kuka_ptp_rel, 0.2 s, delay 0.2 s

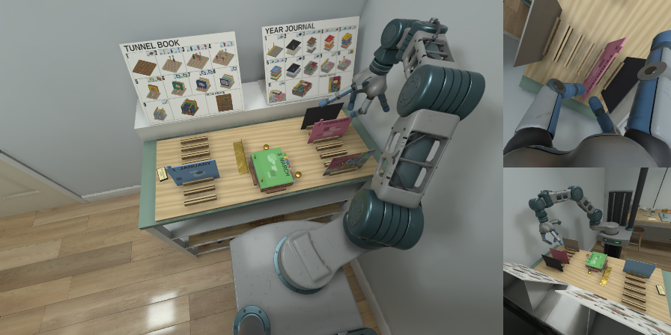R joints 76 -48 36 66 -25 80 8, 524 -327 202, 0 9 -100, 98 -18 -2, 16, tips 0 -17 157, 124 0 138, 0 17 157, -124 0 138. Torso joints 580. Base. Head -10 58. Camera 7 151 738, 52 -9 -85, -17 -99 0

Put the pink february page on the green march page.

PTP_REL {A1 4.33, A2 -5.14, A3 4.65, A4 -3.26, A5 1.77, A6 -1.29, A7 -3.92}
GRIP(15.8)
